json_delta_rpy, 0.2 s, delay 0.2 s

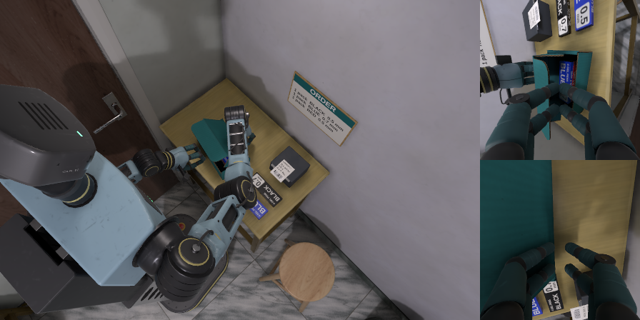R 533 -8 101, 12 -4 -99, 94 -32 13, 14, tips 19 -15 131, 19 15 131, -19 15 131, -19 -15 131. L 356 55 175, 70 -23 -68, -65 20 -74, 0, tips 19 5 130, 19 -8 130, -19 -8 129, -19 6 129. Base. Camera 116 -340 1161, 30 25 -92, 63 -78 0

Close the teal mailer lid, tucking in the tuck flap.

{"right": {"grip": 0.17, "thumb": {"thumb_x": -1.5, "thumb_y": 0.4, "thumb_z": 0.0}}, "left": {"position": {"x": 0.1, "y": 0.4, "z": -0.2}, "middle": {"middle_x": 0.0, "middle_y": 1.2, "middle_z": 0.4}}}
